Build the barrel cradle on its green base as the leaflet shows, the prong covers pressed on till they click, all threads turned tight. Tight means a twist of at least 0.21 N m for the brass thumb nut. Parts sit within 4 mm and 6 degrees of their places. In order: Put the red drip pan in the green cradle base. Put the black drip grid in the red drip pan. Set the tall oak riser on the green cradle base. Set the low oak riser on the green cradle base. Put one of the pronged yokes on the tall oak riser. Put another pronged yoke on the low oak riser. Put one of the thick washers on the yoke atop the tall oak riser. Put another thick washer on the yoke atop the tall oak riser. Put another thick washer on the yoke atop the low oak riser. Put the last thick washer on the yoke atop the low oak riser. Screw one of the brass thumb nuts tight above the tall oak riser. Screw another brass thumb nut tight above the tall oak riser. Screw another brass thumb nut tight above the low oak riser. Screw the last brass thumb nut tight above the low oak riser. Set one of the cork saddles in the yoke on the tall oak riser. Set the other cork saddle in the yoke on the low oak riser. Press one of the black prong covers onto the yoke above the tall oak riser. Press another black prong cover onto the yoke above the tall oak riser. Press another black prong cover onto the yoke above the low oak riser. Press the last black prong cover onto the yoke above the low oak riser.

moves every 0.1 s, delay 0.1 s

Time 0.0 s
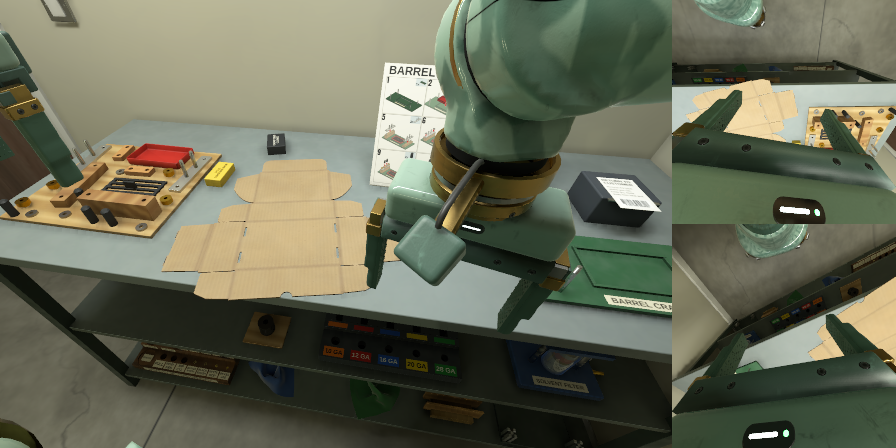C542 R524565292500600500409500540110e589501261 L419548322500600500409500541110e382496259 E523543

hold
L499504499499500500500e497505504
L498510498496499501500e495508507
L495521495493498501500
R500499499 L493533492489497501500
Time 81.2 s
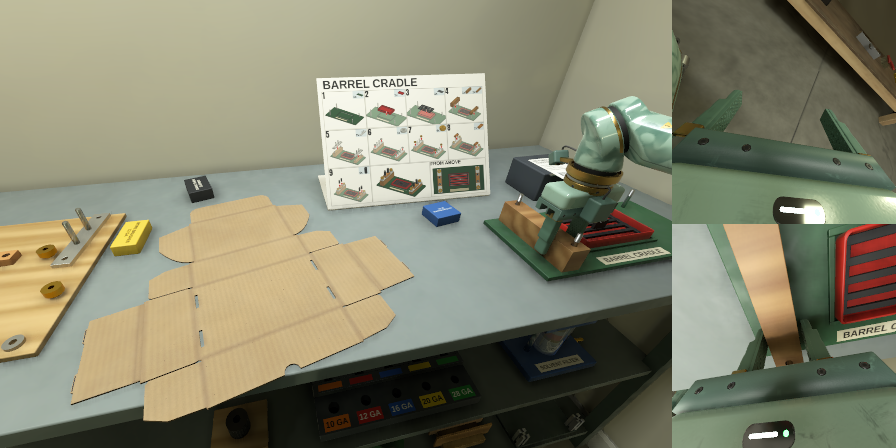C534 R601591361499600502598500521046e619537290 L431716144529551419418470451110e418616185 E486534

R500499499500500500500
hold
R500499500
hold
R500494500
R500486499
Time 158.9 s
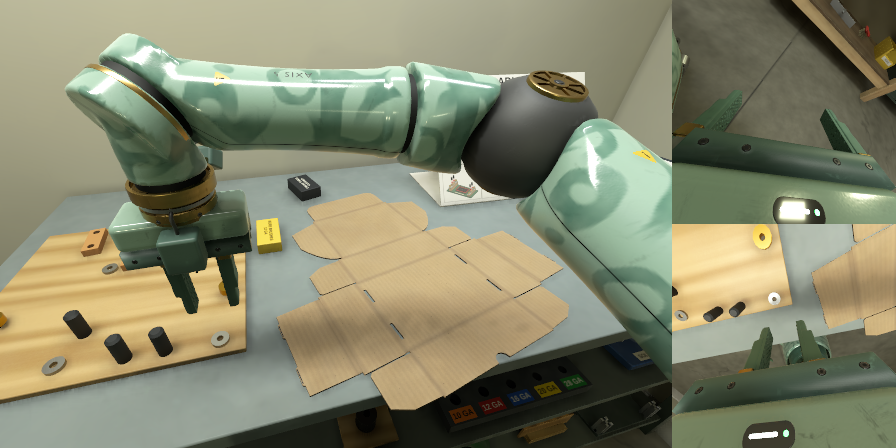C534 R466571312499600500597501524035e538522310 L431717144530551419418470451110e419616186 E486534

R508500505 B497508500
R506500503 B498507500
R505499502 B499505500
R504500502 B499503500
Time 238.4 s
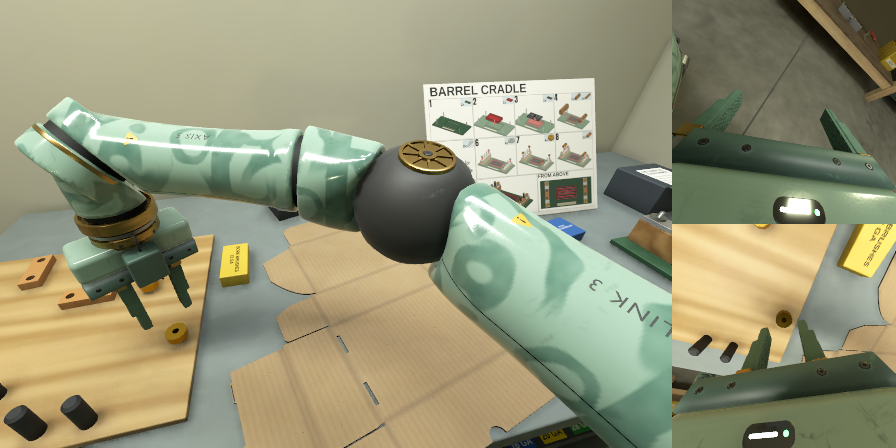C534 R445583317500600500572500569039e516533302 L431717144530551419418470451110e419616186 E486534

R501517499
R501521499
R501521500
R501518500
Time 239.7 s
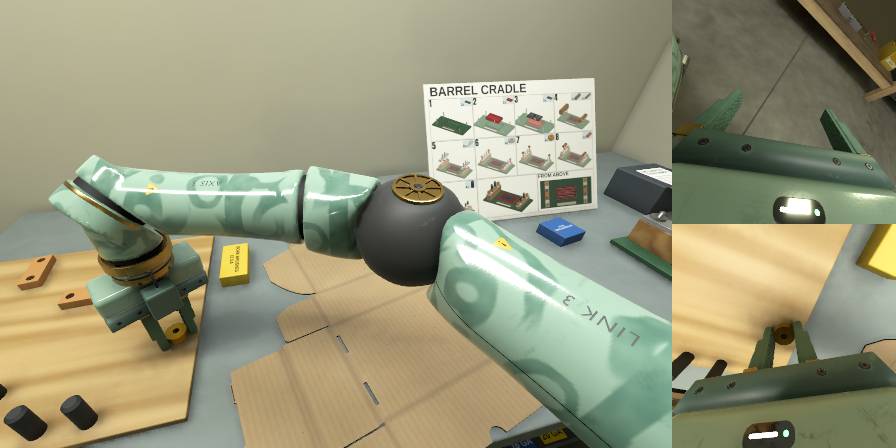C534 R445595317500600500572500569027e516540303 L431717144530551419418470451110e419616186 E486534

hold
hold
R501499500
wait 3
R500495500
R500486500
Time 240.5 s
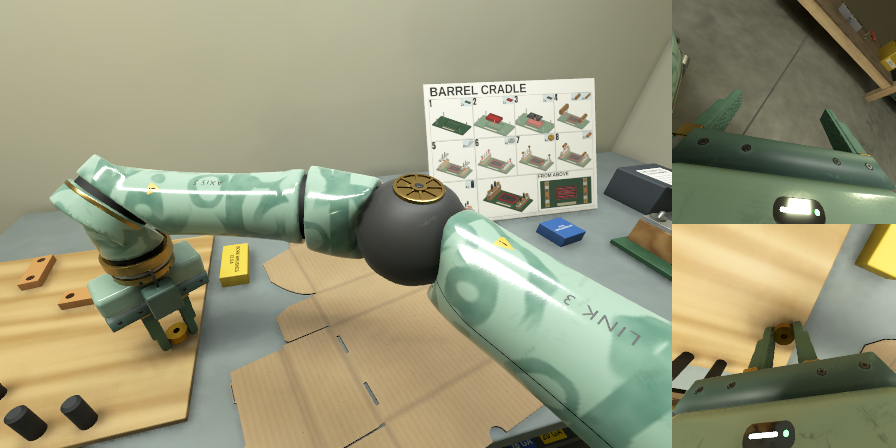C534 R445594317500600500572500569027e517540303 L431716144530551419418470451110e419616186 E486534

R501472500
R504458500
R514455501
R528462502
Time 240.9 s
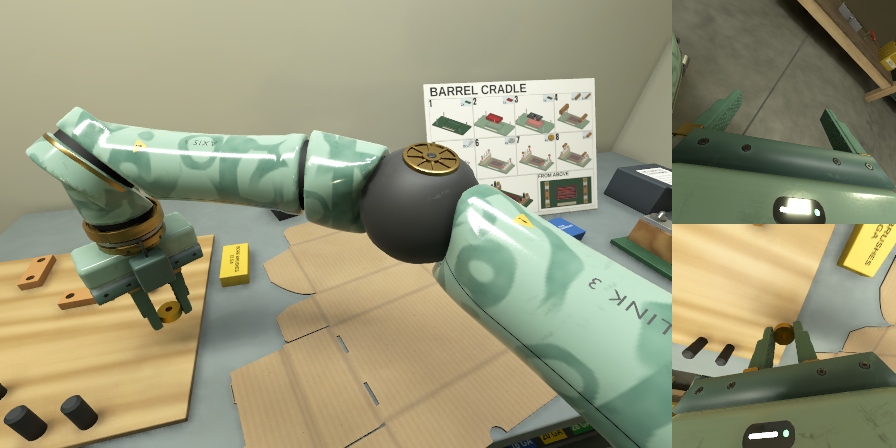C534 R448580317500600500572500569027e519530303 L431717144530551419418470451110e419616186 E486534

R545476505e545487521
R559489506e560496525
R567497507e567502523
R570500506
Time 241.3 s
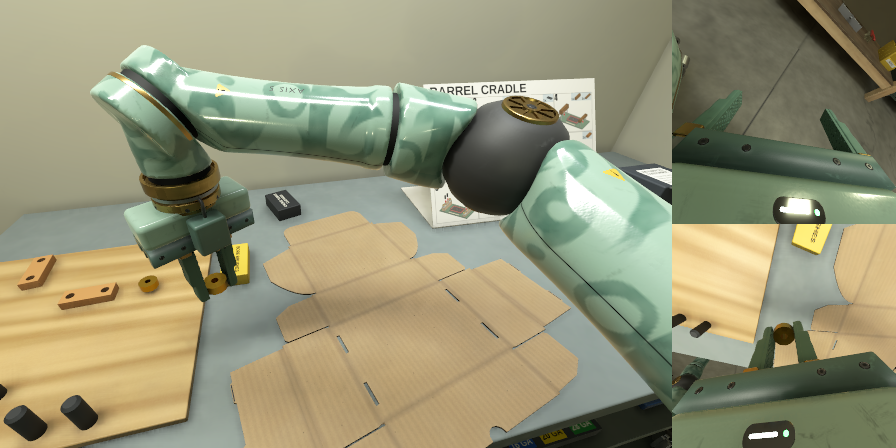C534 R470573320499600501572500569027e542527312 L431717144530551419418470451110e419616186 E486534

R570501506
R571501506
R571500506
R571500507
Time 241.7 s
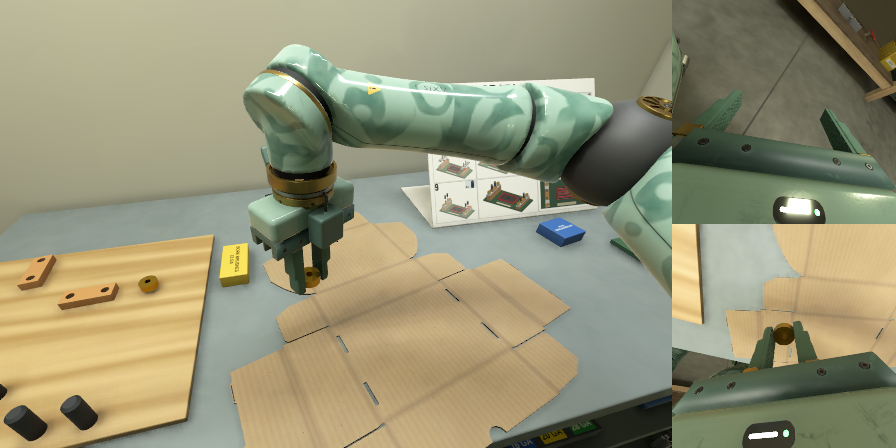C534 R499573323499600501572500569027e571528314 L431717144530551419418470451110e419616186 E486534

R571500507
R571500507
R572500506
R571500506
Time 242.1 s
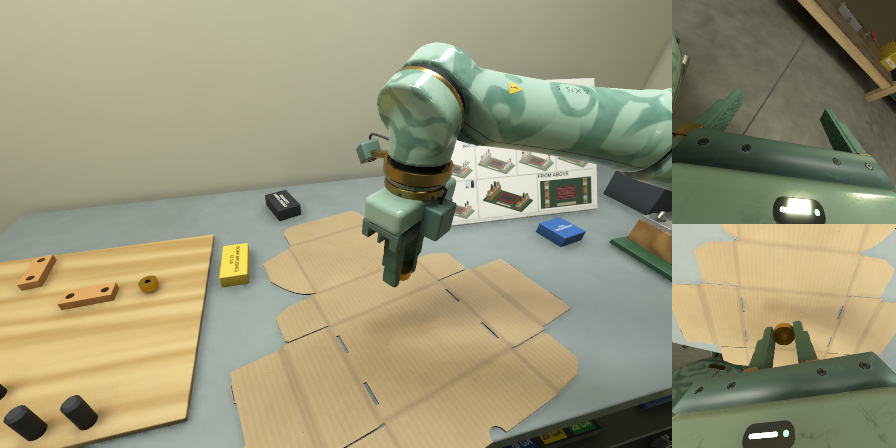C534 R529573326499600501572500569027e598529305 L431717144530551419418470451110e419616186 E486534

R570501506
R570501507
R571500507
R571500507
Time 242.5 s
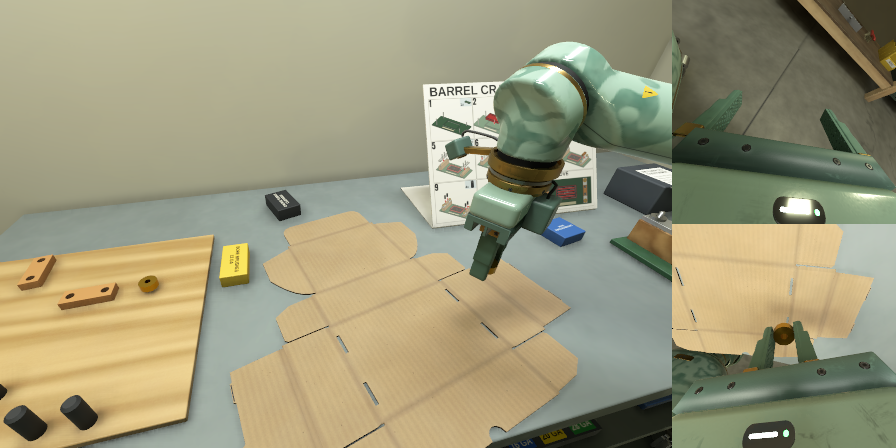C534 R558573329499600501572500569027e618532290 L431717144530551419418470451110e419616186 E486534

R571500507
R571501507
R571501507
R571500506
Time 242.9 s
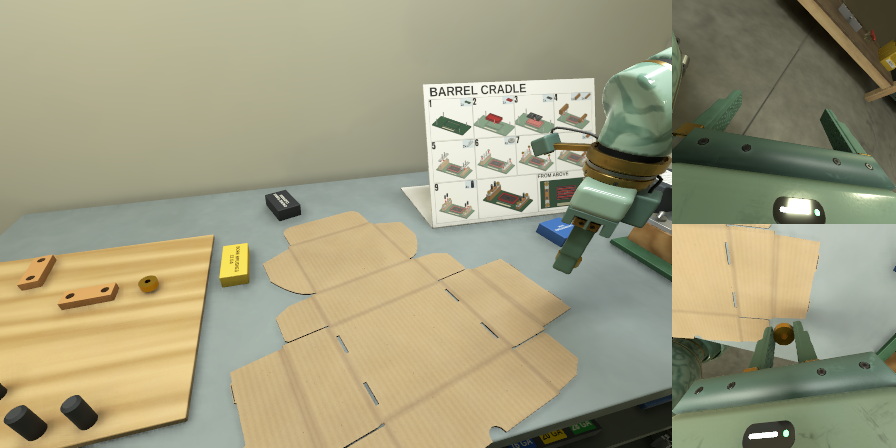C534 R587573332499600501572500569027e629537275 L431717144530551419418470451110e419616186 E486534

R571500507
R571501507
R571501507
R571500506
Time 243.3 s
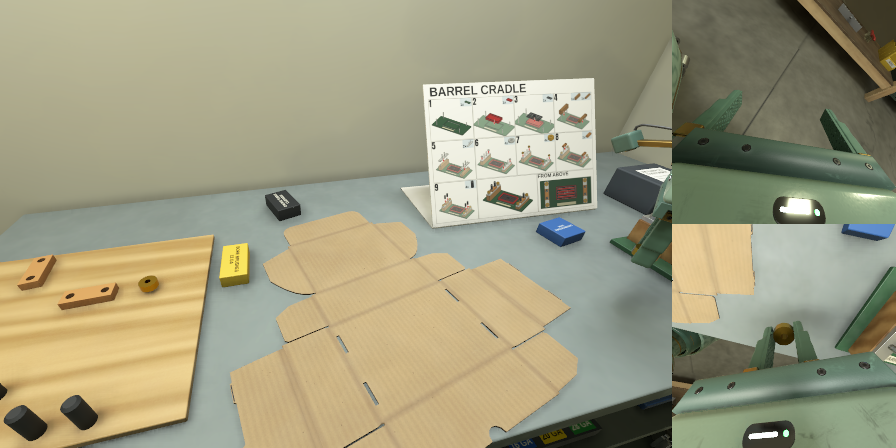C534 R617573335499600501572500569027e633541267 L431717144530551419418470451110e419616186 E486534

R572500506500500499500
R572500507
R567500507
R560500505
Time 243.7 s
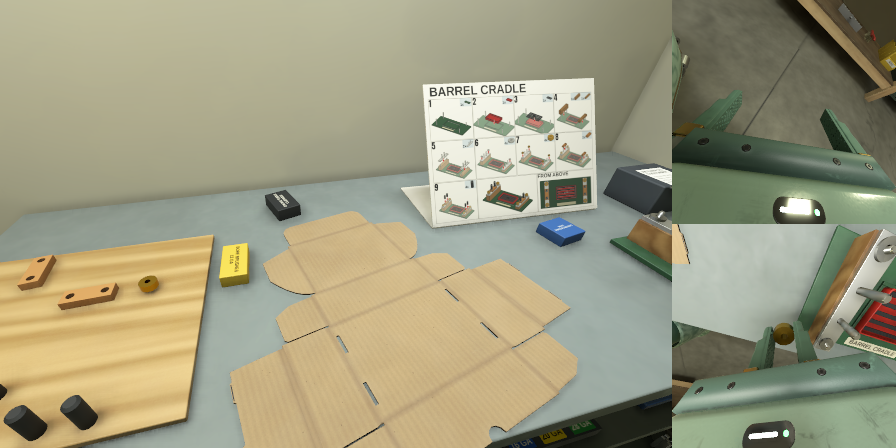C534 R646573338498600501572500569027e632540269 L430716144530551419418470451110e419616186 E486534

R547500504
R532500503
R518500501
R508500500
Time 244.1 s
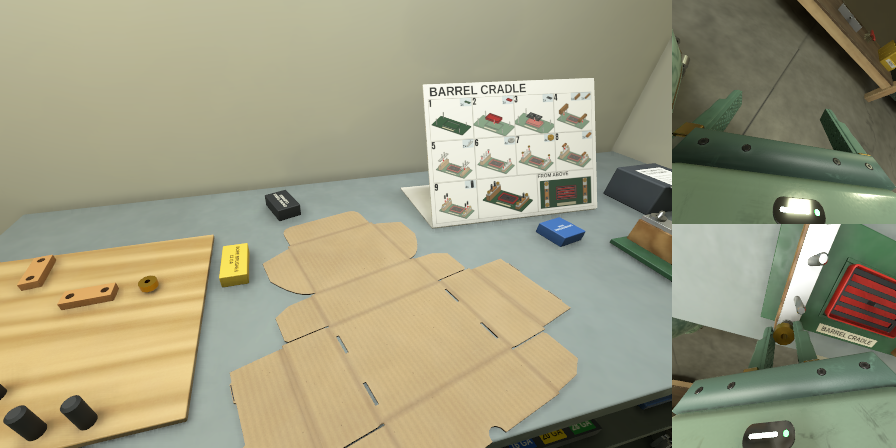C534 R660573339499600501572500569027e629537275 L431717144530551419418470451110e419616186 E486534

hold
hold
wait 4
R500500499
R500502498
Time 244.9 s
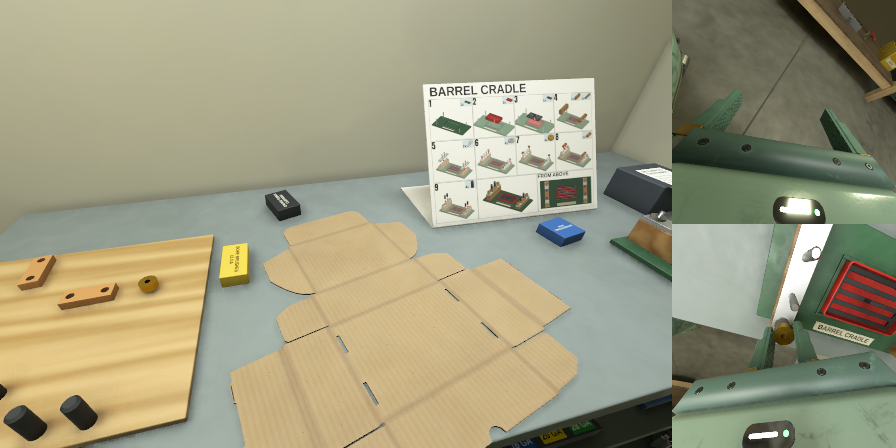C534 R661574339500600501572499569027e629537276 L431717144529551419418470451110e419616186 E486534

R500504497
R500505496
R500504496
R500504497
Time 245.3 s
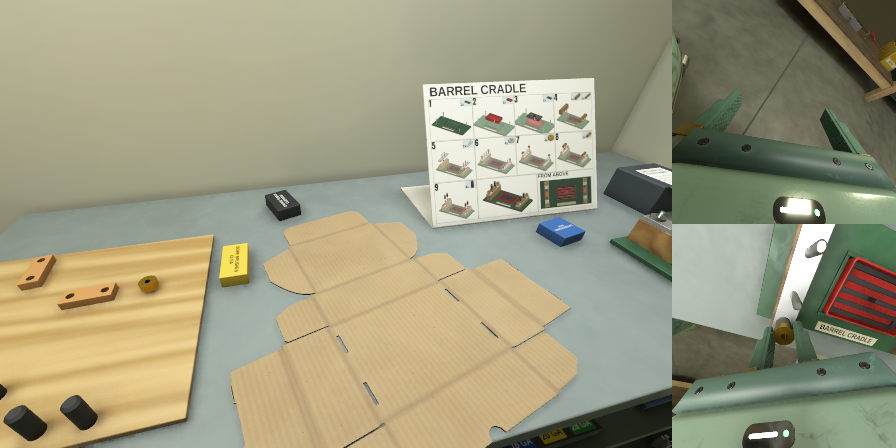C534 R661576337500600501572499569027e630538274 L431717144529551419418470451110e419616186 E486534

R500505499
R501505500499501500500
R500505500
R500505500500500500500
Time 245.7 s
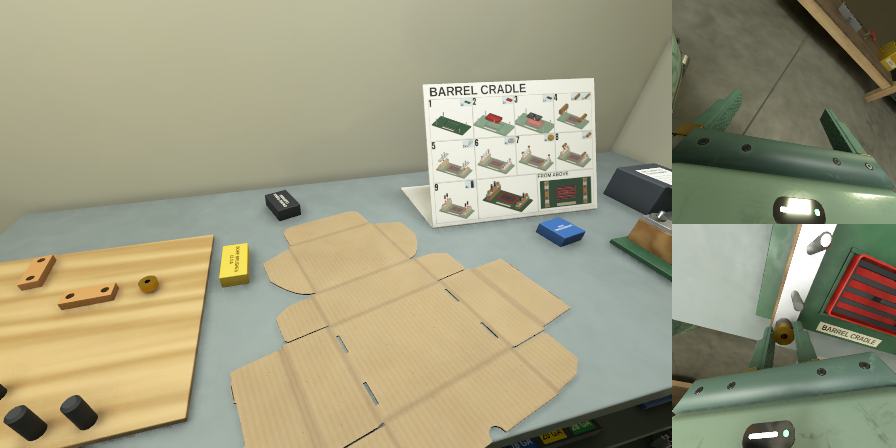C534 R661578337500600500573500569027e630539274 L431717144529551419418470451110e419616186 E486534

R500504499
hold
R500500500
hold
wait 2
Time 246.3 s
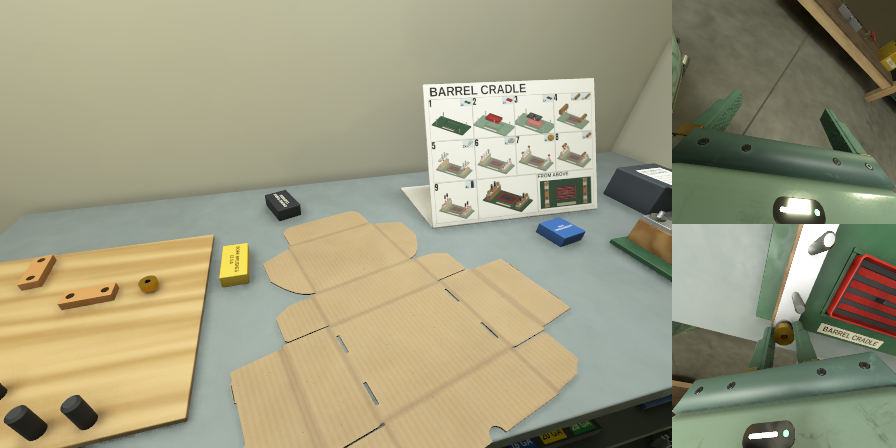C534 R661579337500600501572500569026e630539273 L431717144530551419418470451110e419616186 E486534

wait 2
R501500500500504500500
R501500500500522500500
R501500500500543500500
R500500500500554500500
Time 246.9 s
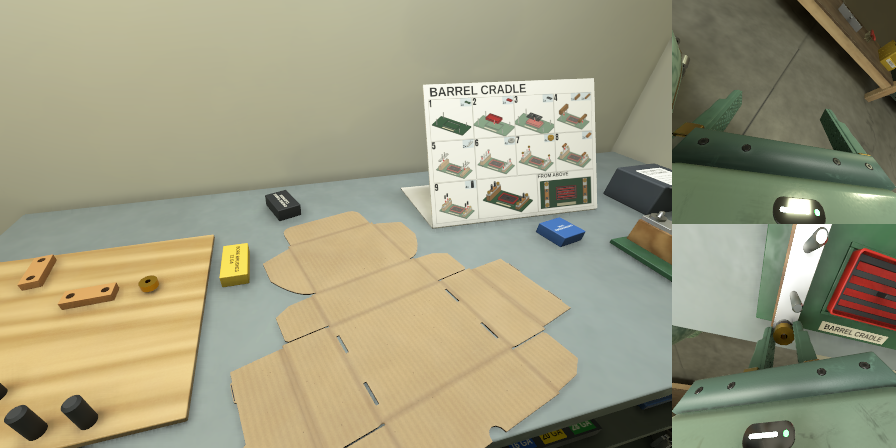C534 R661579337500600501585500552026e630540274 L431717144530551419418470451110e419616186 E486534

R500500500500555499500
R500500500500555499500
R500500499500556500500
R500500499500556499500
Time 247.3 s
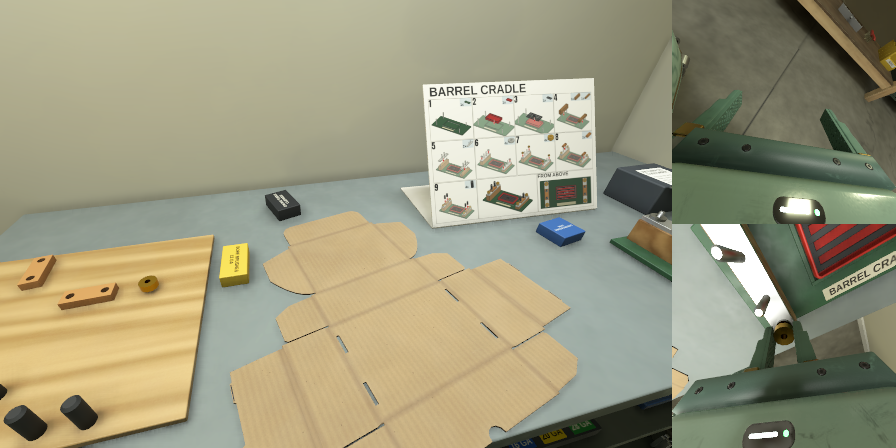C534 R661579337500600501597501474025e630540274 L431717144529551419418470451110e419616186 E486534

R500500499500556499500
R500499500500556500500
R500499500500556500500
R500499500500555499500
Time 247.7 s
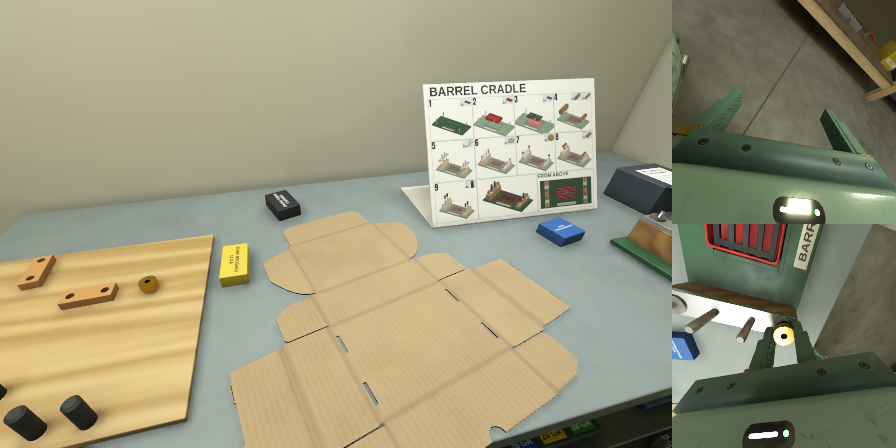C534 R661579337499600501547501412025e630541274 L431717144529551419418470451110e419616186 E486534

R500499499500555499500
R500499499500556499500
R500499500500556500500
R500499500500555499500
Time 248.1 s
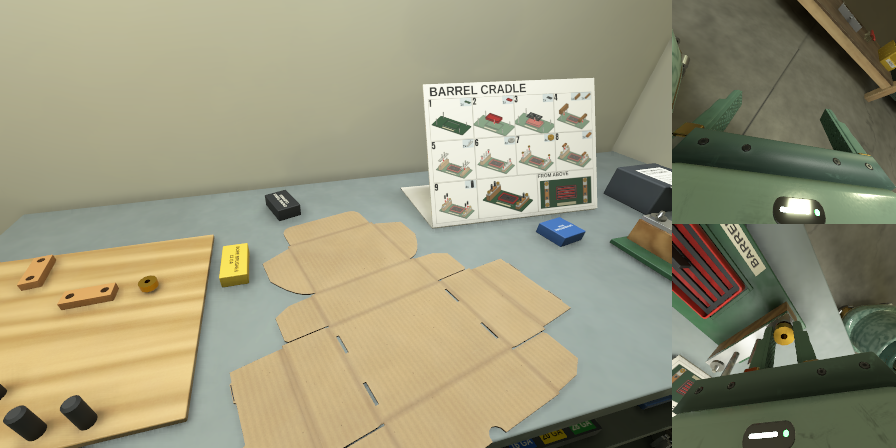C534 R661579337500600501468501405025e630541274 L431716144529551419418470451110e419616186 E486534

R500499500500555499500
R500499500500556500500
R500499500500556500500
R500499500500556499500
